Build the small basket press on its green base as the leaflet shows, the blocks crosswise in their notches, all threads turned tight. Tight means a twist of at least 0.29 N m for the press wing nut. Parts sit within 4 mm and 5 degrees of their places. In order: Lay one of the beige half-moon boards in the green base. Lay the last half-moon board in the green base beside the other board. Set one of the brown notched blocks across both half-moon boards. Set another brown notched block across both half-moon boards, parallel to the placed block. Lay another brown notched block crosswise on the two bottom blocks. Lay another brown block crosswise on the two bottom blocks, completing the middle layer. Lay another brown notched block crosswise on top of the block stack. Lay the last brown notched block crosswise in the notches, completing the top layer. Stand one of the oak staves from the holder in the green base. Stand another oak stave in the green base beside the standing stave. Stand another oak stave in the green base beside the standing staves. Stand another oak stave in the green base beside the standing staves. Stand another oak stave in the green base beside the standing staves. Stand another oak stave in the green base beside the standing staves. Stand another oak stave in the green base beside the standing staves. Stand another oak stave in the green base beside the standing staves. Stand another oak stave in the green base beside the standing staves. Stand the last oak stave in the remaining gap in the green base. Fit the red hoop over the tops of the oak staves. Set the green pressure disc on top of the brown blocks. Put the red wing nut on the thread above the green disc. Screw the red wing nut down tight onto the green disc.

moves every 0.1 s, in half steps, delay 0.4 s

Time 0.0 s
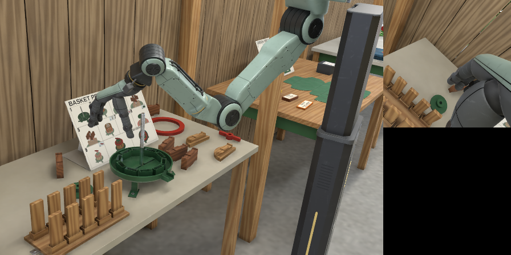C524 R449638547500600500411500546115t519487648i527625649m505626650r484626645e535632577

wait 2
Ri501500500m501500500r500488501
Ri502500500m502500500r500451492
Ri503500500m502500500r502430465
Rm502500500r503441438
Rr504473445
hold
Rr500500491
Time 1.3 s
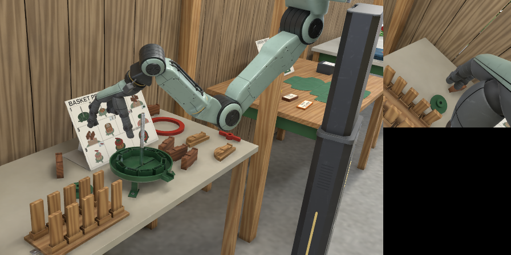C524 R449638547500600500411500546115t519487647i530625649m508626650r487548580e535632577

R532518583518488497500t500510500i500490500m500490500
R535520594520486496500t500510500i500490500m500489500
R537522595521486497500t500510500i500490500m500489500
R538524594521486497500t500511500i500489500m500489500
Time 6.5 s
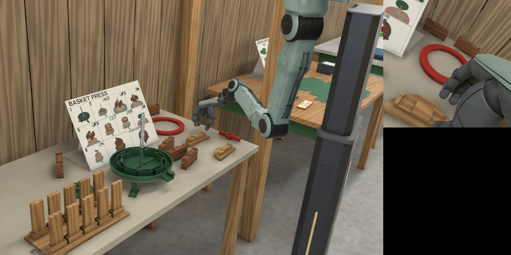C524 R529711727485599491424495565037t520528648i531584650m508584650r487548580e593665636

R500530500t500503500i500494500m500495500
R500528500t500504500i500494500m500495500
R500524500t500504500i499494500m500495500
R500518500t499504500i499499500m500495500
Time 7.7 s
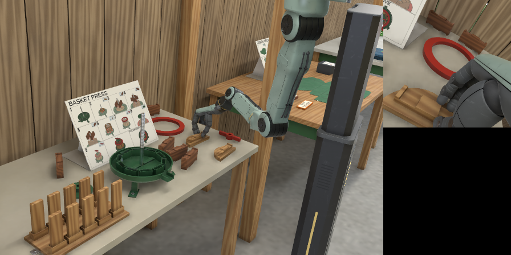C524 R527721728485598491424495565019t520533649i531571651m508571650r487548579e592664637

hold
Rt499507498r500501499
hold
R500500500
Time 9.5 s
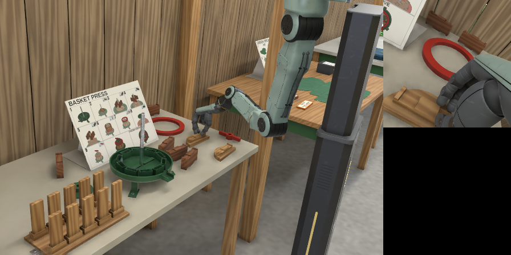C524 R527720729485598491424495565013t520538647i531570650m508571649r487549576e592664638

Rt500495500m500506500r500500502
Rt500503500
Rt500506500m500501500
Rt500505501
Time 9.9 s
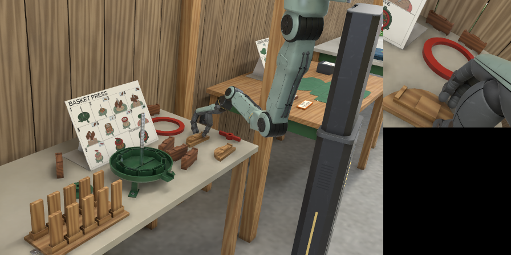C524 R527720729485599491424495565036t520526648i530581650m508581649r487548578e592664637

hold
hold
R500494500t500501500
R501480498
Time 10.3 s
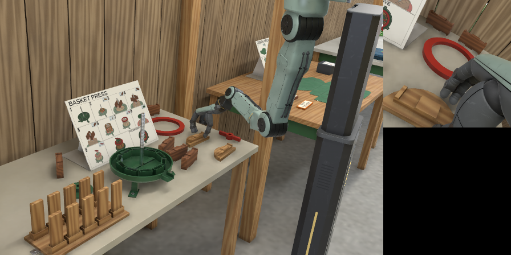C524 R527720729485599491424495565045t519523648i531587650m508587650r487548579e592664637

R501468496
R501460496500498500500
R501464498
R500482500
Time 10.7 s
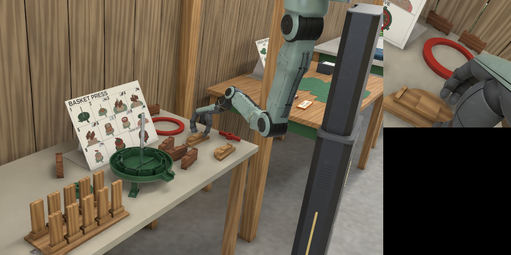C524 R527720729485599491424495565043t520525649i531587650m508587650r487548579e592664637

hold
hold
hold
R500514500t500503500i500496500m500497500
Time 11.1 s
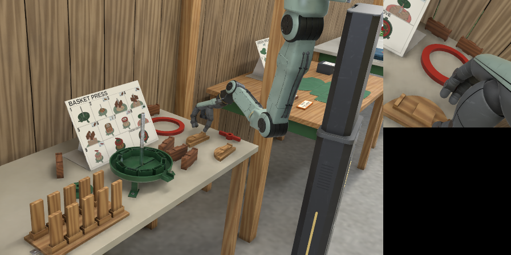C524 R527712728485599491424494564042t520526649i531587650m508587650r487548579e592665637

R500528500t500505500i500495500m500495500
R500532500t500505500i500495500
R502532501t500505500i500494500m500495500
R502532501t500505500i500495500m500495500
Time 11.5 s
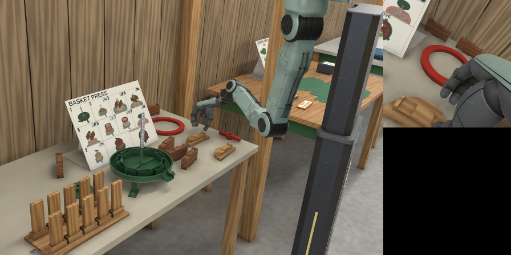C524 R527712728485599491424495564042t520526649i531587650m508587650r487548579e592664637

R500530500t500505500i500494500m500495500
R500518500t500505500i500494500m500495500
Rt500499500i500494500m500495500
Rt500506498i500497499m500498499
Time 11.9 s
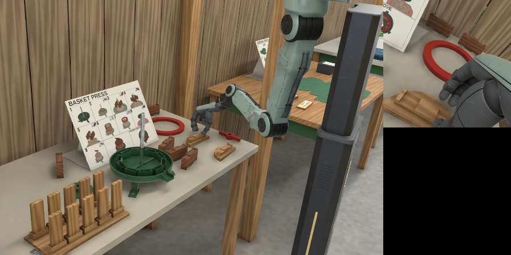C524 R527718728485598491423495564031t520531649i531581650m508581650r487548579e592664637

R500504497498500499500t501517495i499493497m500494497r500500497
Rt502528491i498489496m499490495r500500496
Rt502528490i498487495m499489495
Ri498486495m499488495r500500497
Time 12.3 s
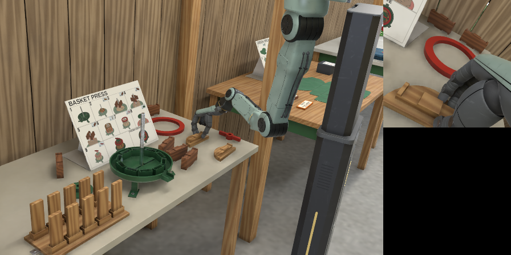C524 R527722728485598491424495564023t520534649i531576651m508576650r487548579e592664637

R500502500t503527491r500500497
R500498500r500500497
R500486500r500501497
R499470502r500501497
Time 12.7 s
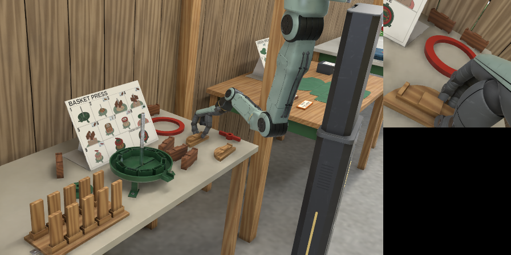C524 R527722728486599490424495564020t520536648i531575650m508576649r487548576e592664637

R499452502502504501500
R500444497502510501500r500501497
R498454493500524500500
R496468489500540500500
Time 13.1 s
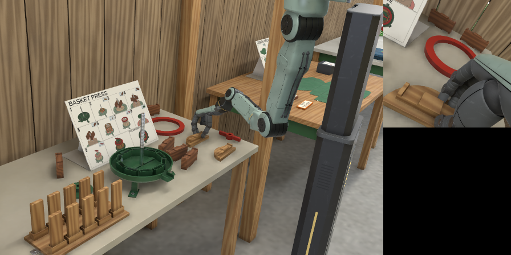C524 R527721728486599490424496564020t520536648i531575650m508576649r487549572e592664637

R498480487499548502500r499502499
R498486487499550502500
R498488487498550499500
R498490490498550499500
